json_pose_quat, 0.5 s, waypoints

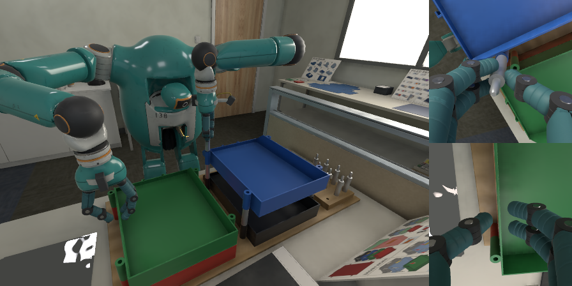R 546 -206 150, 0 7 -100, -13 99 7, 15, tips 0 -17 145, 12 15 146, -12 16 147. L 373 70 229, -7 6 -100, 92 -37 -9, 5, tips 0 12 145, 12 -10 147, -12 -10 146. Base. Camera 947 -125 516, -83 32 -46, 35 94 2
{"right": {"position": [0.546, -0.206, 0.150], "rotation": [0.000, 0.068, -0.997, -0.033], "gripper": 0.015, "thumb": [0.000, -0.017, 0.145], "index": [0.012, 0.015, 0.146], "middle": [-0.012, 0.016, 0.147]}, "left": {"position": [0.373, 0.070, 0.229], "rotation": [0.045, -0.829, -0.558, 0.013], "gripper": 0.005, "thumb": [0.000, 0.012, 0.145], "index": [0.012, -0.010, 0.147], "middle": [-0.012, -0.010, 0.146]}, "base": [0.000, 0.000, 0.000]}

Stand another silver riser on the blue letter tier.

{"right": {"position": [0.545, -0.206, 0.150], "gripper": 0.016, "index": [0.012, 0.016, 0.146], "middle": [-0.012, 0.016, 0.146]}, "left": {"position": [0.373, 0.070, 0.224], "gripper": 0.010, "thumb": [0.000, 0.015, 0.145], "index": [0.012, -0.013, 0.147], "middle": [-0.012, -0.013, 0.146]}}
